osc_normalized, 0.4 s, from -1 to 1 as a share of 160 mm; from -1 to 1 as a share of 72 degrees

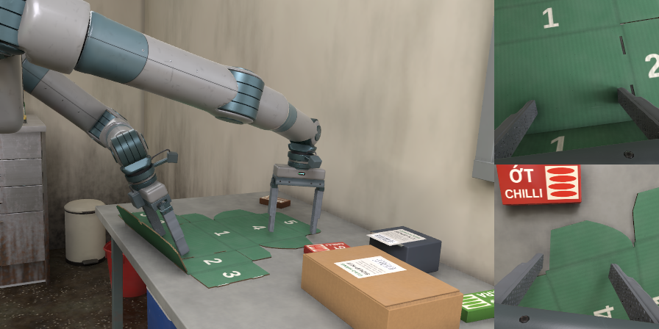R 768 -118 34, -6 2 -100, -91 41 6, 104. L 462 -23 19, 41 -1 -91, -2 -100 0, 128. Base. Camera -39 -1078 434, 55 81 -19, 83 -56 4

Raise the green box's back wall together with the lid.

[-0.024, -0.008, -0.094, 0.000, 0.000, 0.000, -0.63, 0.000, 0.000, 0.000, 0.000, 0.000, 0.000, -1.00, 0.000, 0.000, 0.000]
